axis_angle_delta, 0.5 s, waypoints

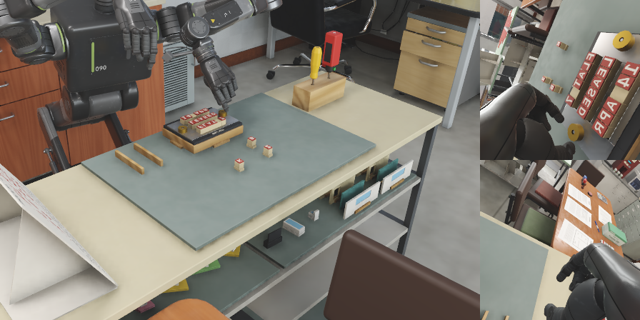R 609 -102 323, 0 0 -100, 100 0 0, 21, tips 15 22 124, 15 72 126, 6 43 74, -10 40 66, -22 39 60. L 471 195 84, 5 33 -94, -99 15 0, 17, tips 15 -24 124, 15 -70 125, 6 -43 74, -10 -40 66, -21 -39 60. Base. Camera 1717 -582 793, -71 48 -52, 54 84 4

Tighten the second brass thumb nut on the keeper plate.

right position: 0.0 -0.1 0.0; rotation: 0.88 0.47 0.07 0.1; gripper: 2.2; thumb: 0.0 0.0 0.0; index: 0.0 0.0 0.0; middle: 0.0 0.0 -0.1; little: 0.0 0.0 0.0
left position: 0.1 -0.1 -0.8; rotation: 0.01 0.00 1.00 59.2; gripper: 1.8; thumb: 0.0 0.0 0.0; index: 0.0 0.1 0.0; middle: 0.0 0.0 0.0; ring: 0.0 0.0 0.0; little: 0.0 0.0 0.0
base: 0.0 0.0 0.0
